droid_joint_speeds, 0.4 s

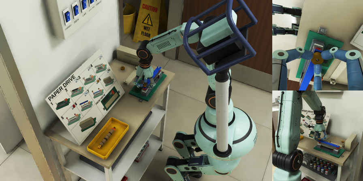R joints -1 -2 118 0 53 21, 357 4 81, 0 0 -100, 94 -34 0, 21, tips 0 -20 131, 16 8 132, -15 9 132. Torso joints 143. Base. Camera -7 1120 1272, 24 -65 -72, -94 -34 0

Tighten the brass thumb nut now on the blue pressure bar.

[0.00, 0.00, 0.00, 0.01, -0.01, 2.19, 0.96, 0.000, 0.000, 0.000, 0.000, 0.000, 0.000, 0.000, 0.000, 0.000, 0.000, 0.000, 0.000, 0.000]
